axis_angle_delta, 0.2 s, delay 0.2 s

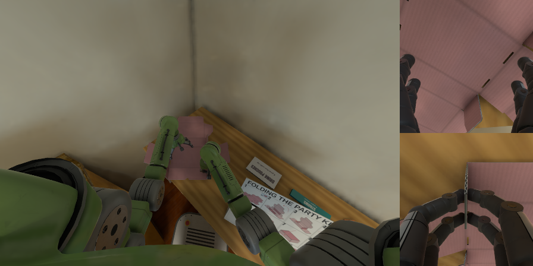R 413 17 65, 8 2 -100, -19 98 0, 0, tips 18 -6 146, 18 6 146, -18 5 146, -18 -7 146. L 490 199 109, 2 -10 -99, -64 77 -9, 126, tips 18 74 146, 18 -74 146, -18 -74 147, -18 74 147. Base. Camera 105 12 842, 59 10 -80, 16 -99 0

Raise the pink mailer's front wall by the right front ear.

right position: 1.4 -1.0 0.0; rotation: -0.05 -0.04 1.00 6.5; thumb: 0.0 2.4 -1.5; index: 0.0 -3.3 -2.3; middle: 0.0 -3.3 -2.3; ring: 0.0 3.4 -2.3
left position: 0.1 -0.2 -2.7; rotation: 0.36 -0.65 0.67 0.3; thumb: 0.0 0.0 0.1; index: 0.0 0.0 0.1; middle: 0.0 0.0 0.0; ring: 0.0 0.0 0.0
base: 0.0 0.0 0.0
